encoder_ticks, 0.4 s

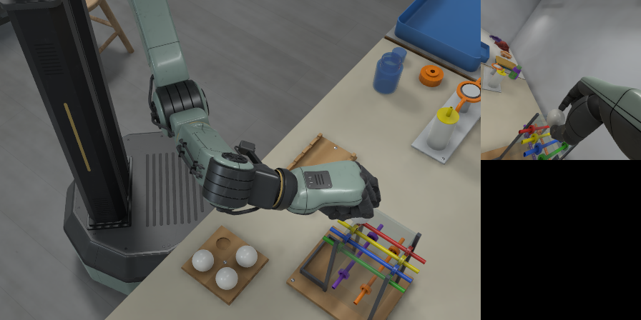R joints 75 50 74 63 -92 -56, 461 -599 1024, 50 -2 -87, 87 4 50, 22, tips 19 28 148, 20 84 150, 8 53 80, -13 50 72. Torso joints 523. Base. Camera 217 -1129 1903, 5 59 -80, 100 -9 -1
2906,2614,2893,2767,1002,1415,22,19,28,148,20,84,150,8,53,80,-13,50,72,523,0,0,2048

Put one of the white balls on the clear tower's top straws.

2862,2695,2702,2748,1091,1357,6,20,33,148,21,79,149,9,53,80,-13,50,71,523,0,0,2048
